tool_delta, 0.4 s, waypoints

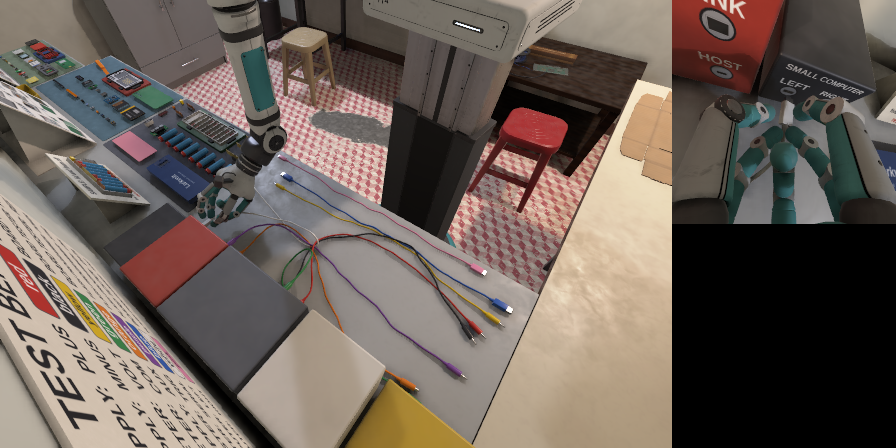R -331 625 497, -62 63 -47, -35 32 88, 23, tips 0 -29 146, 28 -9 147, 6 7 146, 12 -17 93, -8 -3 146. Base. Camera 669, -2 80 60, 100 3 0

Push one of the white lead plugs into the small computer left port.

R500498503490510477499t500500500i500500500m498498499r500500500l502501499 B500500500
